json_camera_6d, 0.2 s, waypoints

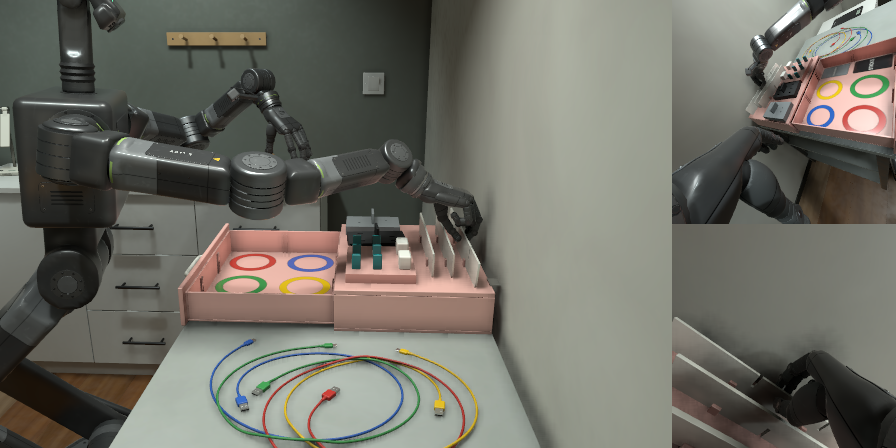R 265 23 1221, 28 92 28, 96 -25 -13, 5, tips 15 38 124, 24 58 125, 6 57 125, -10 40 66, -22 40 60. L -140 -169 1527, 0 95 31, -74 -21 64, 96, tips 15 12 123, 21 -106 124, 4 -106 125, -13 -107 122, -28 -104 102. Base. Camera 1324, 0 -95 -31
{"right": {"position": [0.265, 0.023, 1.221], "rotation": [0.051, -0.307, 0.950, 0.958, -0.254, -0.133], "gripper": 0.005, "thumb": [0.015, 0.038, 0.124], "index": [0.024, 0.058, 0.125], "middle": [0.006, 0.057, 0.125], "ring": [-0.010, 0.040, 0.066], "little": [-0.022, 0.040, 0.060]}, "left": {"position": [-0.140, -0.169, 1.527], "rotation": [-0.675, 0.229, -0.701, -0.738, -0.206, 0.643], "gripper": 0.096, "thumb": [0.015, 0.012, 0.123], "index": [0.021, -0.106, 0.124], "middle": [0.004, -0.106, 0.125], "ring": [-0.013, -0.107, 0.122], "little": [-0.028, -0.104, 0.102]}, "base": [0.000, 0.000, 0.000]}

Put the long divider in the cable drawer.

{"right": {"position": [0.265, 0.022, 1.221], "rotation": [0.051, -0.307, 0.950, 0.958, -0.254, -0.133], "gripper": 0.000, "thumb": [0.015, 0.039, 0.124], "index": [0.024, 0.054, 0.125], "middle": [0.006, 0.052, 0.125], "ring": [-0.010, 0.040, 0.066], "little": [-0.021, 0.040, 0.059]}, "left": {"position": [-0.140, -0.169, 1.527], "rotation": [-0.675, 0.229, -0.701, -0.738, -0.206, 0.643], "gripper": 0.096, "thumb": [0.015, 0.012, 0.123], "index": [0.021, -0.106, 0.124], "middle": [0.004, -0.106, 0.125], "ring": [-0.013, -0.107, 0.122], "little": [-0.028, -0.104, 0.102]}, "base": [0.000, 0.000, 0.000]}
